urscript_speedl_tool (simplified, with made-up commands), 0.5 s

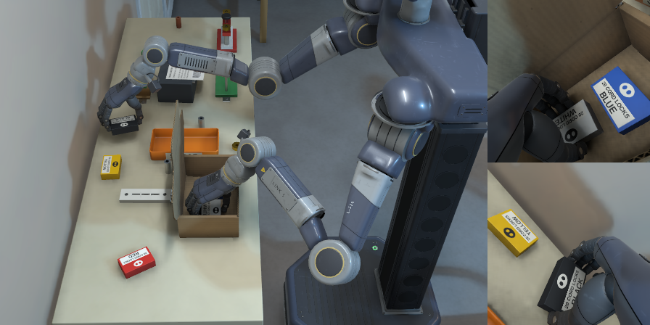R -335 1073 1274, -1 100 0, -95 -1 -31, 70, tips 15 5 124, 21 90 125, 4 90 125, -13 90 122, -27 82 111. L -83 1113 992, 0 100 0, 100 0 1, 48, tips 15 -13 125, 22 -76 125, 4 -77 126, -13 -76 122, -28 -73 109. Base. Camera 1140, 0 69 72, 100 0 0

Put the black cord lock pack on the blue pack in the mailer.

right: speedl(in_tool([0.072, -0.185, -0.079, -0.22, -0.01, 0.13]), a=5)
right: rq_move(109)
right: set_thumb([0.000, 0.000, 0.000])
right: set_index([0.000, 0.000, 0.000])
right: set_middle([0.000, 0.000, 0.000])
right: set_ring([0.000, 0.000, 0.000])
right: set_little([0.000, 0.000, 0.000])
left: speedl(in_tool([-0.001, 0.022, -0.129, 0.00, 0.00, 0.00]), a=5)
left: rq_move(48)
left: set_thumb([0.000, 0.025, 0.000])
left: set_index([0.000, -0.029, 0.000])
left: set_middle([0.000, -0.030, 0.000])
left: set_ring([0.000, -0.030, 0.000])
left: set_little([0.000, -0.039, -0.004])
set_base([0.000, 0.000, 0.000])
